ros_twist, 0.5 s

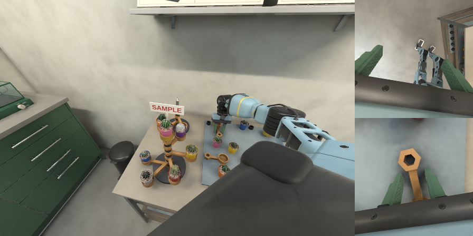R 462 -561 24, -20 16 -97, 62 78 0, 39. L 334 396 420, 0 0 -100, 26 -97 0, 110. Base. Head -32 40. Camera 149 -45 591, 65 -41 -64, -53 -85 0

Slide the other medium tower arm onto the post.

right_twist: {linear: {x: 0.000, y: 0.001, z: 0.013}, angular: {x: 0.00, y: 0.00, z: -0.01}}
right_gripper: {position: 0.001}
left_twist: {linear: {x: 0.000, y: 0.000, z: 0.000}, angular: {x: 0.00, y: 0.00, z: 0.00}}
left_gripper: {position: 0.110}
cmd_vel: {linear: {x: 0.000, y: 0.000}, angular: {z: 0.000}}
head: {pan: 0.00, tilt: 0.00}
